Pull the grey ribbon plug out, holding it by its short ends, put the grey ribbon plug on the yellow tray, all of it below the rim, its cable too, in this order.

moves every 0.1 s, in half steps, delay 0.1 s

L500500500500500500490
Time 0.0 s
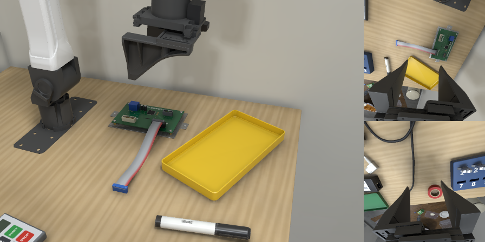C534 R464581240498600502536499593075 L486568389500600497535502594075

L500502502500506496500
L503508506497516490491
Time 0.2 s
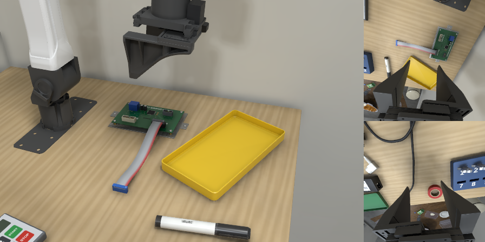C534 R464581240498600502536499593075 L486568389501600497537502593065

L505516512499534490500
L508526517503554494490
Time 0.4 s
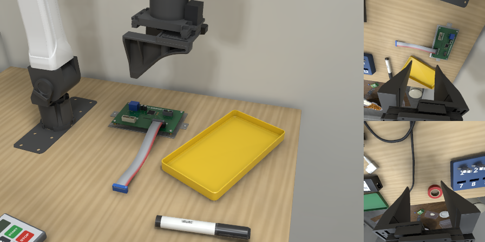C534 R464581240498600502536499593075 L486569390504600496546501589056

L510532523506566497500
L511534525506572497491
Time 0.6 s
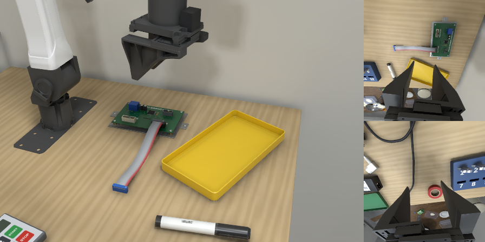C534 R464581240498600502536499593075 L487571392504600497559500581046

L512534523506572495500
L512536521505574493500
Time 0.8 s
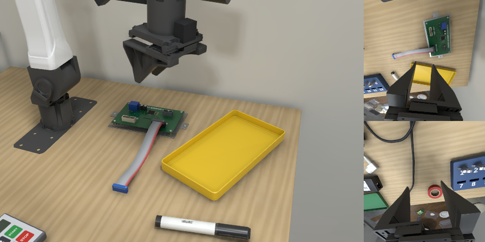C534 R464581240498600502536499593075 L488575394504600498577498564037

L510538519505574493500
L510540519505574493500
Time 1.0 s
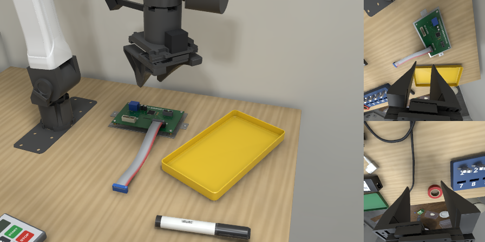C534 R464581240498600502536499593075 L489578396506600498590496543037

L510542517506574495500
L507540513506572495500
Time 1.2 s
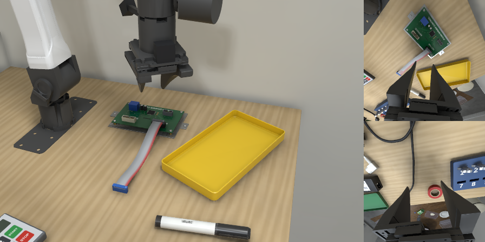C534 R464581240498600502536499593075 L490582398507600498598494519037

L507540509506570495500
L507542511506566495500
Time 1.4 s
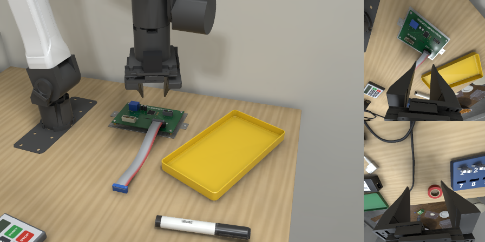C534 R464581240498600502536499593075 L491587399508600498599492489037

L507536507506552497500
L505526506504532498500
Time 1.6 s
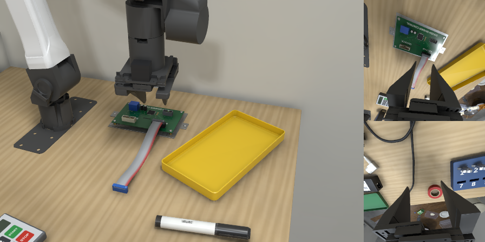C534 R464581240498600502536499593075 L491591400508600499595492469037

L504514504502514498500
hold
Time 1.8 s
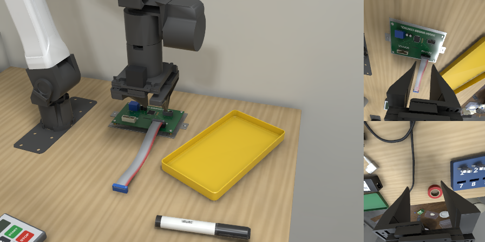C534 R464581240498600502536499593075 L491593400508600499593492464037

L500502502
hold
hold
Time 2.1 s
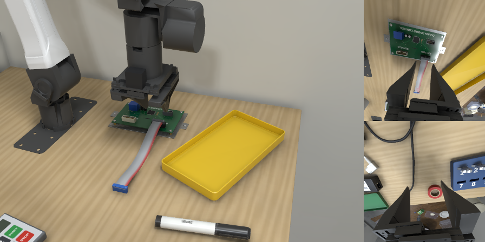C534 R464581240498600502536499593075 L491593400508600499593492463037

L502508502500500498500
L504518500500502496500
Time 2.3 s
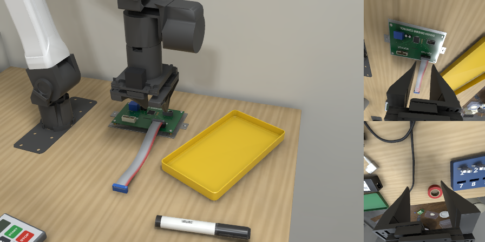C534 R464581240498600502536499593075 L491593400508600498593492463037

L502526500
L502528500500500496500
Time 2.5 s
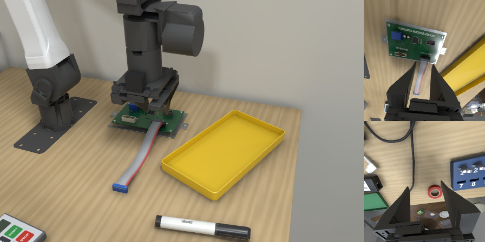C534 R464581240498600502536499593075 L491596400509600498592491463037

L502526500
L502522500500500500500
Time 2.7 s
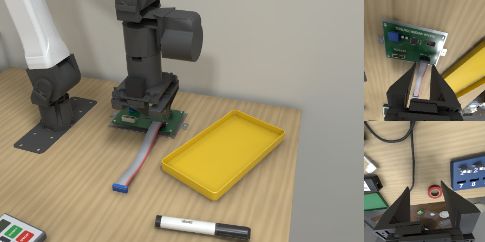C534 R464581240498600502536499593075 L491598400510599498592490463037

L502516500
L500510500
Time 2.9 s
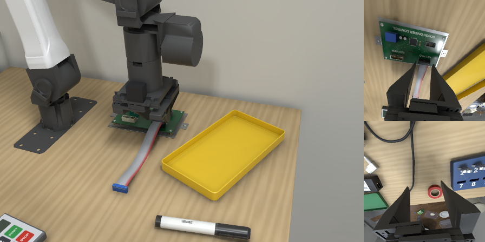C534 R464581240498600502536499593075 L492600400510599498592490463037

L500506500
hold
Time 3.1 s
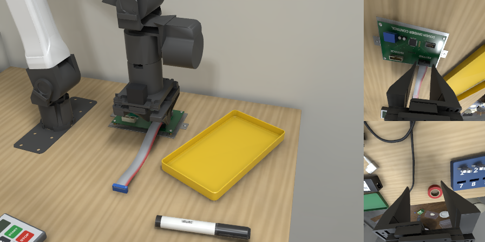C534 R464581240498600502536499593075 L492600400510599498592490463037

hold
hold
L498502500500500500463
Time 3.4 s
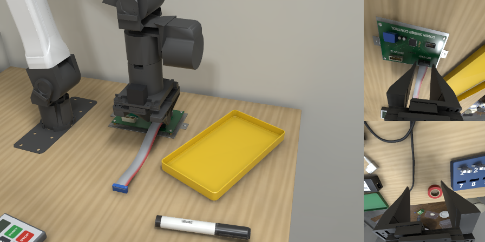C534 R464581240498600502536499593075 L492600400510599498592490463037

hold
hold
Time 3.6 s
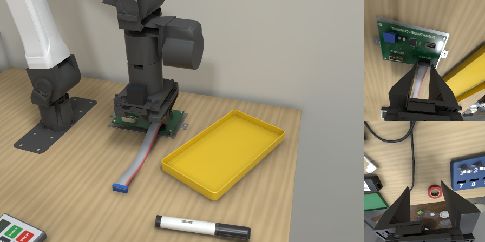C534 R464581240498600502536499593075 L491600400510600498592490463024

hold
L502502500
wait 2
L500496498
L500490500
L502482500
L502476498
L502468500
L502460500
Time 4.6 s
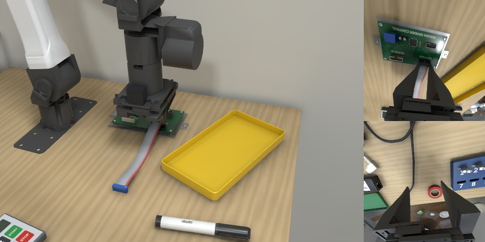C534 R464581240498600502536499593075 L491600400509600498592491463024

L502454498
L502450500
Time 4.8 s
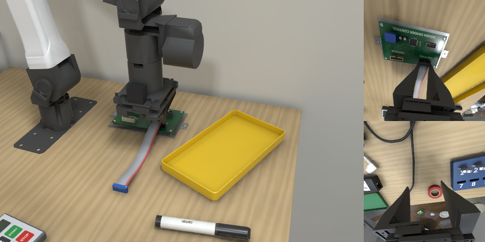C534 R464581240498600502536499593075 L491599400509600498592491463024

L500460502
L492478503
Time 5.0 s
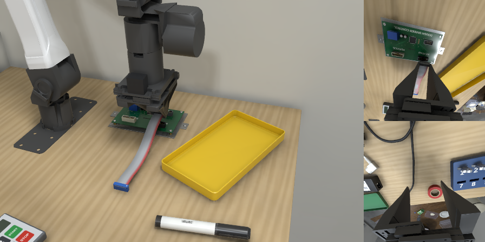C534 R464581240498600502536499593075 L493594399511599497592488463024

L492488503
L496492502
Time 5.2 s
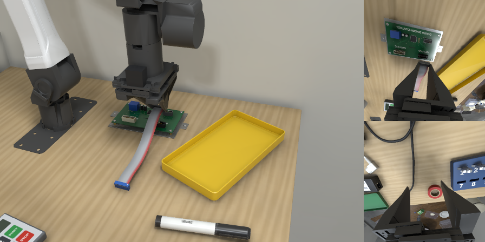C534 R464581240498600502536499593075 L492592399510599497592489463024

hold
hold
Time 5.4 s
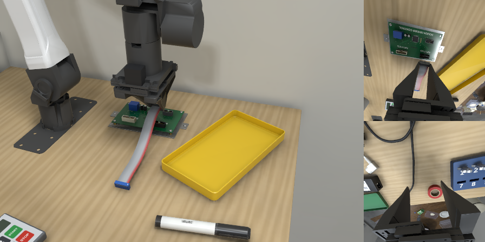C534 R464581240498600502536499593075 L491591400509600498592490463024

L500486496
L497474488
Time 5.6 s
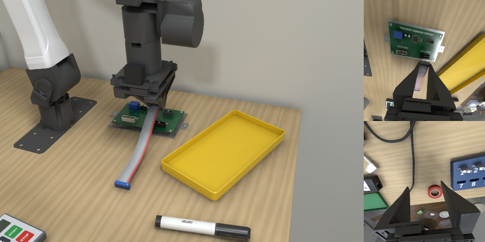C534 R464581240498600502536499593075 L491591399509600498592491463024

L493452475
L490436463
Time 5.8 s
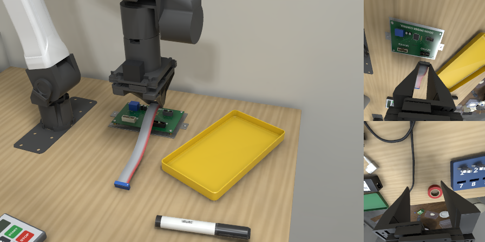C534 R464581240498600502536499593075 L491588398509600498592490463024

L488428459
L486432463
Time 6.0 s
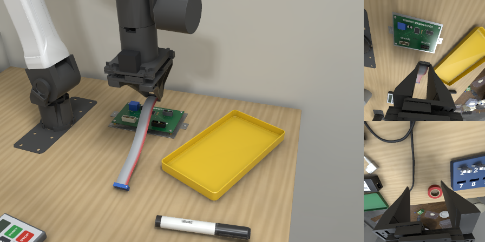C534 R464581240498600502536499593075 L490580392510599497592490463024

L487444473
L490456481502500498500
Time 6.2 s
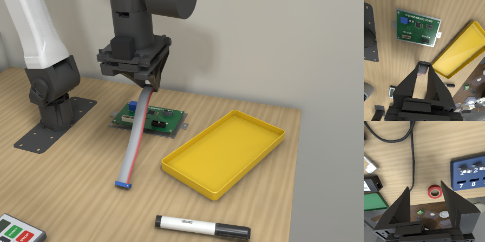C534 R464581240498600502536499593075 L489575390510599497592489463024

L495466490
L498472498500502496500
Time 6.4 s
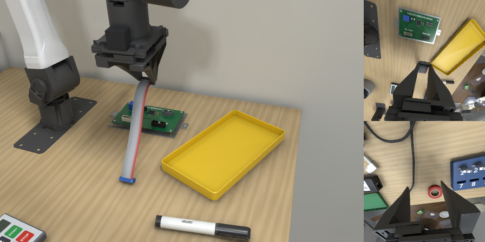C534 R464581240498600502536499593075 L488571388511599498592489463024

L500472502497500494500
L502472502497500494500
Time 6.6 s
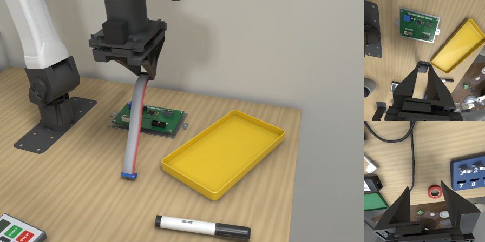C534 R464581240498600502536499593075 L488569388512599497592488463024

L510468501497504492500
L518464502497506490500
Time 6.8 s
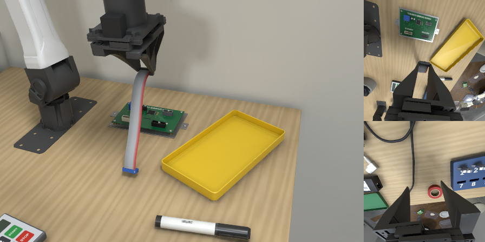C534 R464581240498600502536499593075 L489566388514599496592485463024

L532458503497510488500
L546452501499514486500
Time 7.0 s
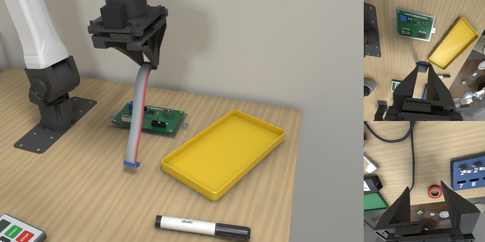C534 R464581240498600502536499593075 L491562388518598494590482460024

L564460495501520490500
L576474492506524495500
